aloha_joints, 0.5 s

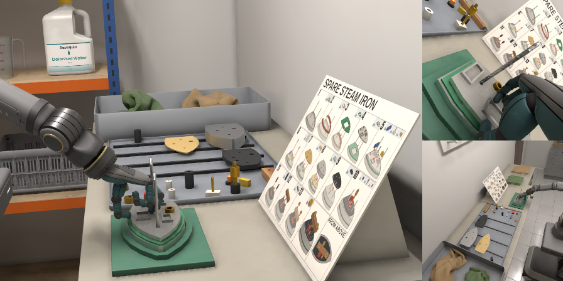R joints -91 -48 -124 96 -13 23 -47, 481 -309 43, 11 -4 -99, 99 5 10, 20, tips 13 17 91, 14 61 92, 5 38 53. Torso joints 464. Base. Camera 454 -1470 467, 14 96 -24, 99 -15 -4
[-1.596, -0.840, -2.160, 1.669, -0.225, 0.403, -0.822, 0.24, 0.013, 0.017, 0.091, 0.014, 0.061, 0.092, 0.005, 0.038, 0.053, 0.464, 0.000, 0.000, 0.000]

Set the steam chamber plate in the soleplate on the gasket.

[-1.596, -0.845, -2.161, 1.672, -0.227, 0.397, -0.825, 0.06, 0.014, 0.024, 0.089, 0.015, 0.053, 0.089, 0.005, 0.038, 0.053, 0.465, 0.000, 0.000, 0.000]
